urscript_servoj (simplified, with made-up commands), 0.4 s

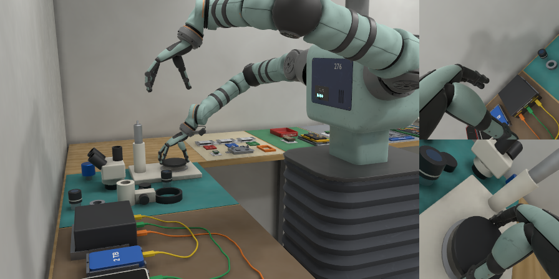R joints 11 84 -38 100 57 -34 54, 423 -481 49, 2 0 -100, 100 -8 2, 81, tips 12 -12 102, 18 88 105, 3 88 106. L joints 109 31 -76 84 104 -101 109, 521 -42 374, 0 0 -100, -100 0 0, 81, tips 13 10 103, 18 -89 104, 3 -90 105. Torso joints 340. Base. Camera 715 922 464, -29 -93 -23, -95 30 -1
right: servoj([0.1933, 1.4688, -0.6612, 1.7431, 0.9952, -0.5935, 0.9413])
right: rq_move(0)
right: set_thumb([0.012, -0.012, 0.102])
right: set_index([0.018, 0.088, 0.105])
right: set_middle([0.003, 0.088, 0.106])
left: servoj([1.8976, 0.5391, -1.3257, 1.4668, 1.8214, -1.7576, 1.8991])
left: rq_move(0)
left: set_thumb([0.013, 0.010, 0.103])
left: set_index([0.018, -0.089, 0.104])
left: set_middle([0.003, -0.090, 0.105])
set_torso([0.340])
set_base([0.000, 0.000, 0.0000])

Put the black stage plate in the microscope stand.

right: servoj([0.1956, 1.4639, -0.6631, 1.7335, 0.9937, -0.5917, 0.9349])
right: rq_move(25)
right: set_thumb([0.012, 0.001, 0.105])
right: set_index([0.017, 0.079, 0.107])
right: set_middle([0.003, 0.082, 0.106])
left: servoj([1.8974, 0.5388, -1.3256, 1.4659, 1.8217, -1.7575, 1.8986])
set_base([0.000, 0.000, 0.0001])
